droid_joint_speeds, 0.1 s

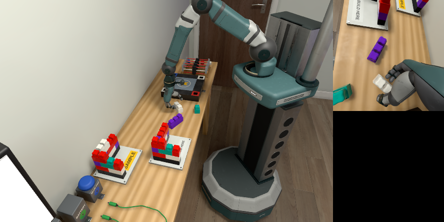R joints 32 48 111 21 -40, 398 -221 60, -60 -9 -80, 79 12 -60, 47, tips 15 15 125, 21 77 125, 4 77 125. Torso joints 707. Base. Camera 765 744 845, -23 -74 -63, -94 34 -6

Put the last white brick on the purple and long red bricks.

[0.00, 0.17, -0.07, -0.10, 0.00, 0.59, 0.000, 0.014, 0.000, 0.000, -0.033, 0.001, 0.000, -0.034, 0.000, 0.000, 0.000, 0.000, 0.00]
